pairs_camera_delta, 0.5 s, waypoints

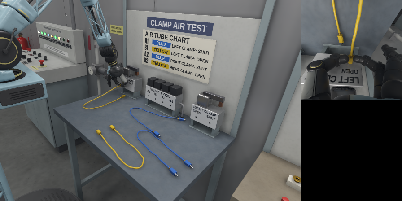R -210 -106 1366, 19 73 65, -76 -31 57, 9, tips 0 -19 157, 30 95 176, 0 13 160, -30 95 176. Camera 577, 5 -90 -43

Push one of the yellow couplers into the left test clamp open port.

position x=-1 y=-1 z=+0 rotation rx=+0.0 ry=-0.1 rz=+0.0 grip=+4 thumb thumb_x=+0 thumb_y=-4 thumb_z=+0 index index_x=+0 index_y=+1 index_z=-1 middle middle_x=+0 middle_y=+3 middle_z=+0 ring ring_x=+0 ring_y=+1 ring_z=-1
